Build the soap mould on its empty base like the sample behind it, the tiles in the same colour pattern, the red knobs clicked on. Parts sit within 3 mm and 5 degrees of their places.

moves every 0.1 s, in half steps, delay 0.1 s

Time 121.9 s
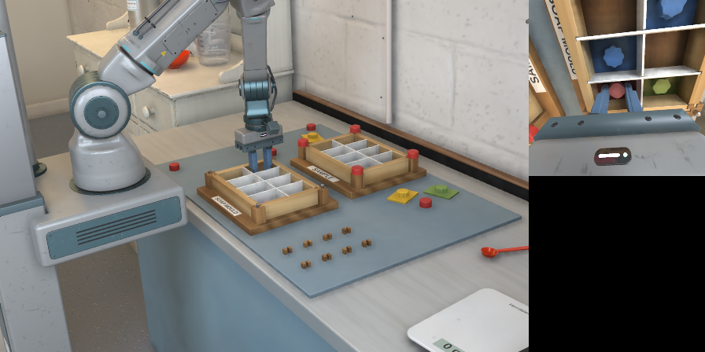C524 R491685656500600500413500450026e486551610

hold
hold
R500502500500500500510
R500502500500500500507
hold
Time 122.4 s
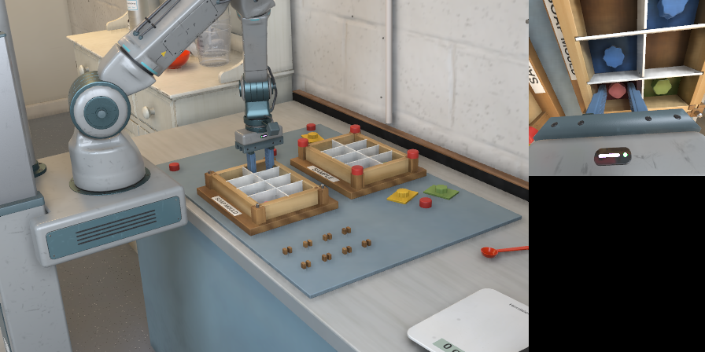C524 R491685656500600500413500450036e486551610

hold
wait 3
R498480499
R501458498
R506434496
R517428493500498500500
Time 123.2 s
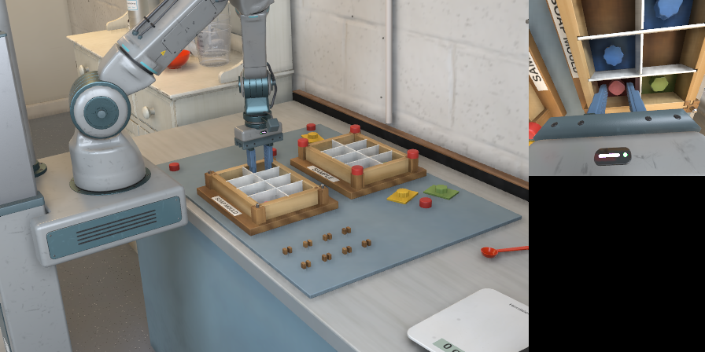C524 R491680656500600500413500450033e484547606

R552442484500492500500
R588464474500488500513
R616486465500484500500
R626498462500482500500
R630502461500482500500e550552443
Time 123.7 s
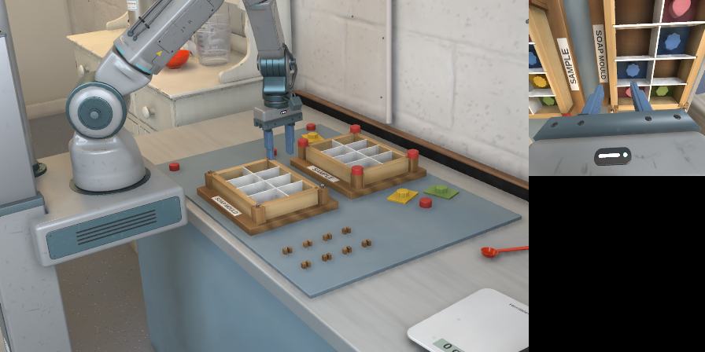C524 R510669650500600500418500442046e488548591

R631504459500482500500
R631502459500482500500
R630502461501482498500
R632502462501482498500
R630504461501482498500
